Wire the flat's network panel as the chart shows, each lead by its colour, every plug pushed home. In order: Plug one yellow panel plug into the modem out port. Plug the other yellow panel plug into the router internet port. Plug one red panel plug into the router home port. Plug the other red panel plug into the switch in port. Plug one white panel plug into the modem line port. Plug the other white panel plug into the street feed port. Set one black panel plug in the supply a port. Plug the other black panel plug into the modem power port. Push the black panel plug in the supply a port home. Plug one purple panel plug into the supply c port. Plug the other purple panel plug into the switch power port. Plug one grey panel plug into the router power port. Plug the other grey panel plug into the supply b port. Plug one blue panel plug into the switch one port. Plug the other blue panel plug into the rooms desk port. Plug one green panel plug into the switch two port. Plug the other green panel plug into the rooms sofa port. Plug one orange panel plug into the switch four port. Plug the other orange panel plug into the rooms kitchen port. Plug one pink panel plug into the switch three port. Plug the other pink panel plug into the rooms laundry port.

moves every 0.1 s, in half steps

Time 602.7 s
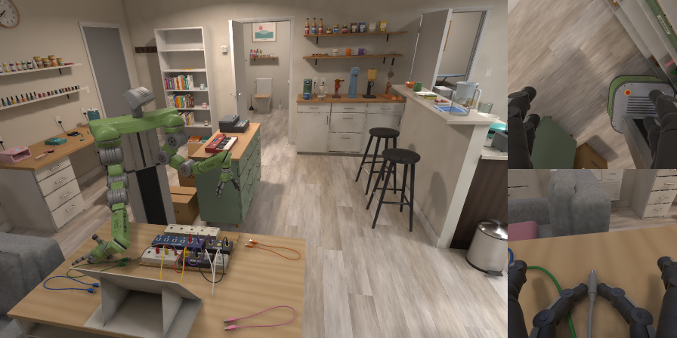C525 R281741526416547526530500595126t518417643i518582643m482512648r482487648e306690577 L445730657500600500420500440126t518574647i518426647m482426647r482574647e377695680

Rm498501501r496494502
Rm499501501r496491503
Rm499503501r497490503
Rm500493498r500506498
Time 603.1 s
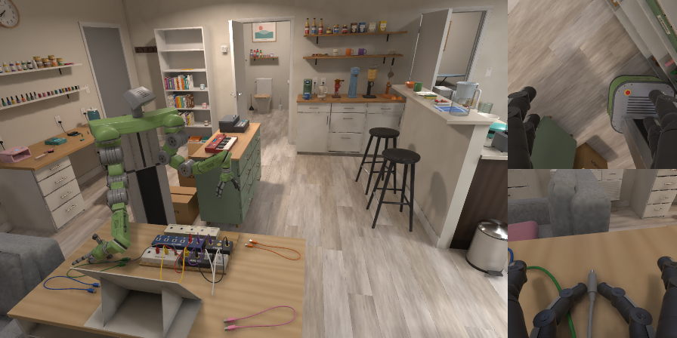C525 R281741526416547526530500595126t518417643i518582643m482514649r482485650e306690577 L445730657500600500420500440126t518574647i518426647m482426647r482574647e377695680

Rt500499500m500492498r500507498
hold
hold
Rt500501500r500505499
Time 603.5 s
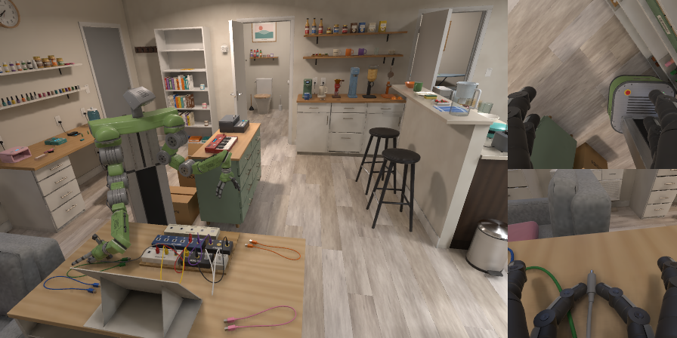C525 R281741526416547526530500595126t518416643i518582643m482511648r482486649e306690577 L445730657500600500420500440126t518574647i518426647m482426647r482574647e377695680

hold
R498498504
R498496504
R497490502
R498486501t500499500m500495498r499505498
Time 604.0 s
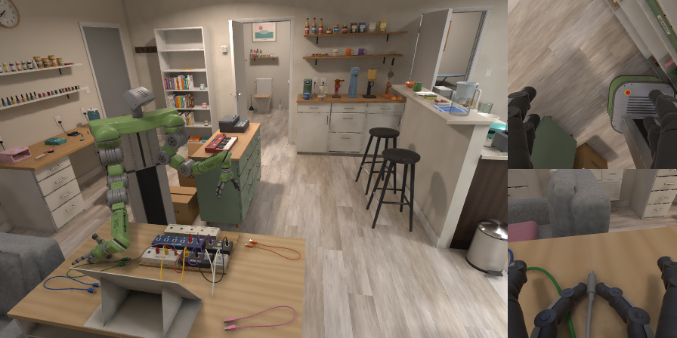C525 R281740526416547526530500595126t518417643i518582643m482511649r482486650e306689578 L445730657500600500420500440126t518574647i518426647m482426647r482574647e377695680

R498482501r499505498
R498480501r499505498
R498486501r499505499
Rr499505499
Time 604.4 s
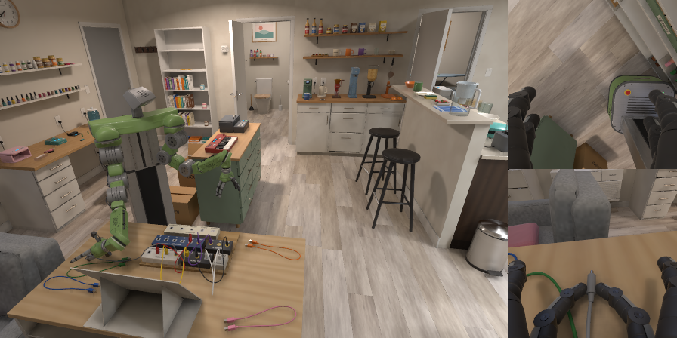C525 R281737526416547526530500595126t518416642i518582643m482510648r482486649e305686578 L445730657500600500420500440126t518574647i518426647m482426647r482574647e377695680

hold
hold
hold
Rt500501500m500499498r500506496
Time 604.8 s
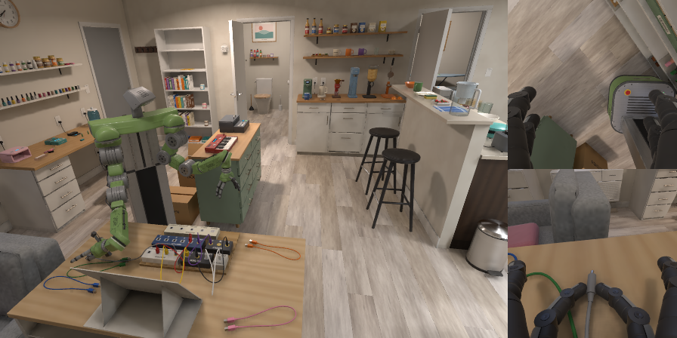C525 R281737526416547527530500595126t518416643i518582643m482510648r482486650e306686578 L445730657500600500420500440126t518574647i518426647m482426647r482574647e377695680

Rm500499496r500508495
Rr500507495
Rm500495495
Rt500499500m500492496
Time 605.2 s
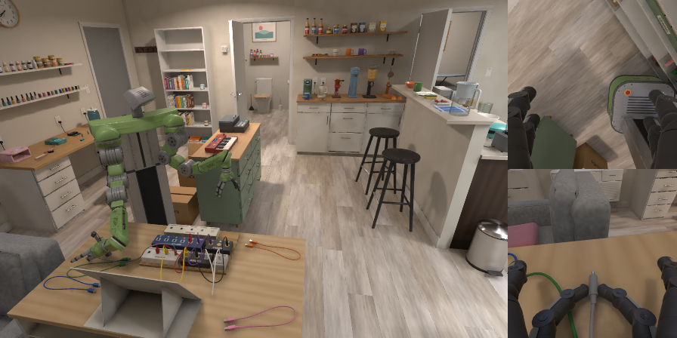C525 R281737526416547527530500595126t518417643i518582643m482513645r482488646e306686578 L445730657500600500420500440126t518574647i518426647m482426647r482574647e377695680

Rm500489497
hold
hold
hold
hold
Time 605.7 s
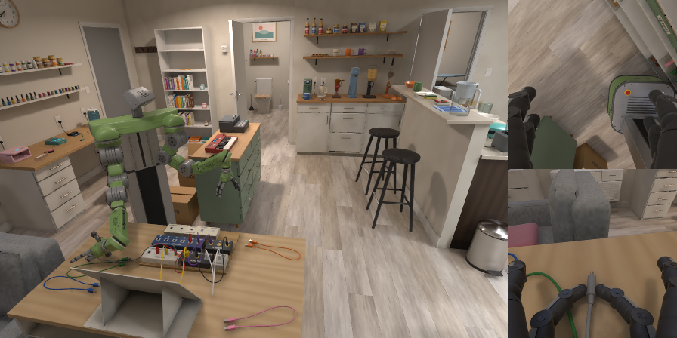C525 R281737526416547527530500595126t518416643i518582643m482510646r482486647e306686578 L445730657500600500420500440126t518574647i518426647m482426647r482574647e377695680

R506482501498490497500
R511466502498480494500
R516452501499472491500
R516446501499468491500e491510553
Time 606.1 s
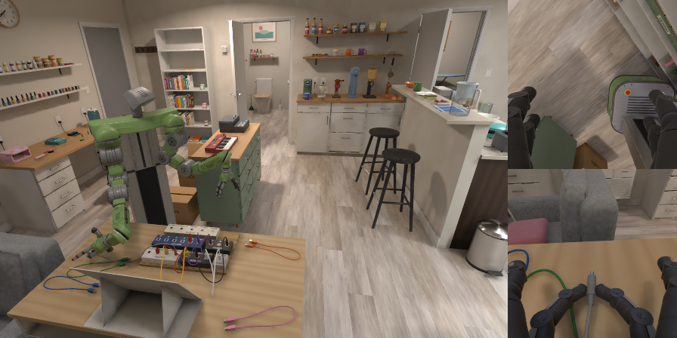C525 R283732525415550516518500598126t518416643i518582643m482510646r482486647e304688585 L445730657500600500420500440126t518574647i518426647m482426647r482574647e377695680

R517440500499464491500e490504554
R516438498499464491500e487502551
R513446501495476493500e491504536
R510452503489490495500e495502521
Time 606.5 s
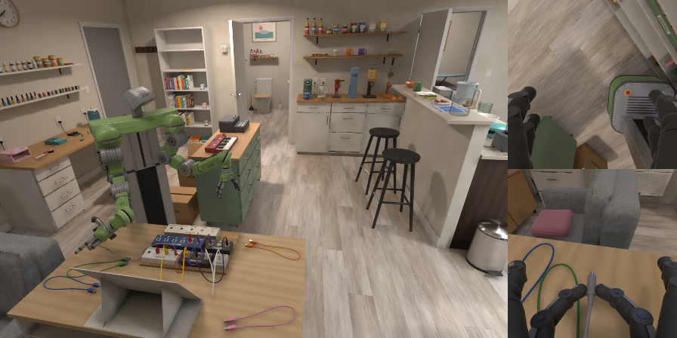C525 R286720525417556495496502600126t518416643i518582643m482510646r482486647e302689595 L445730657500600500420500440126t518574647i518426647m482426647r482574647e377695680

R516448508477496495500
R527438513464494491500
R547422521452490488500
R567412525447486484500
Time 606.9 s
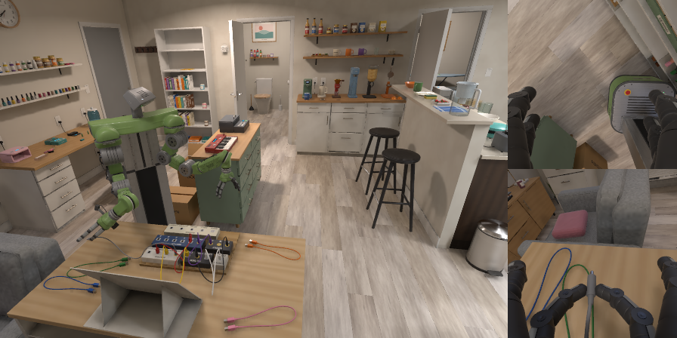C525 R292708526422558478491525596126t518416643i518582643m482510646r482486647e300689603 L445730657500600500420500440126t518574647i518426647m482426647r482574647e377695680

R585412525448484483500
R593420524454484484500
R600428522461484484500
R603434520467484482500
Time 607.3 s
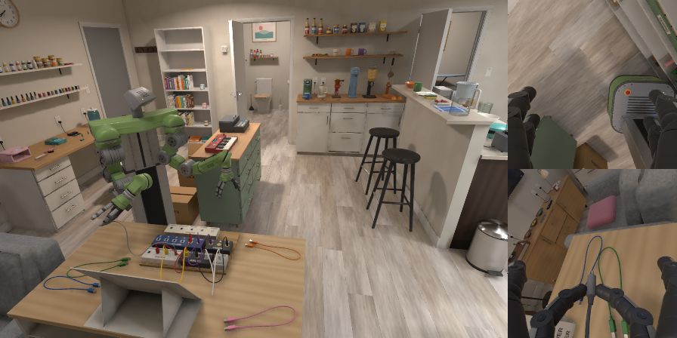C525 R312691531433555449486557581126t518416643i518582643m482510646r482486647e303689610 L445730657500600500420500440126t518574647i518426647m482426647r482574647e377695680

R607438519472484481500
R610442517477486482500
R612446516480486482500
R615452513483486480500
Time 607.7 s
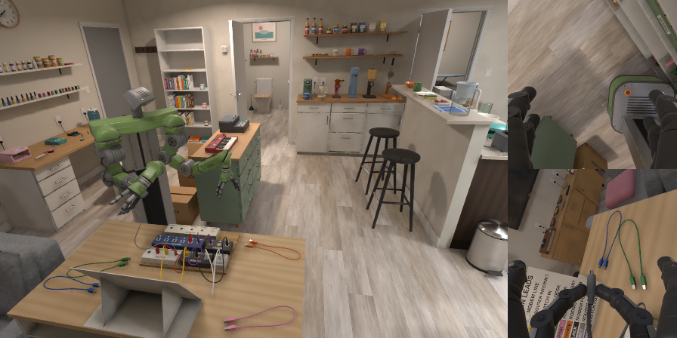C525 R335678534446552434487572568126t518416643i518582643m482510646r482486647e312685610 L445730657500600500420500440126t518574647i518426647m482426647r482574647e377695680

R617458512488486477500
R619462511493486476500
R620466510495488476500
R622472509499490474500
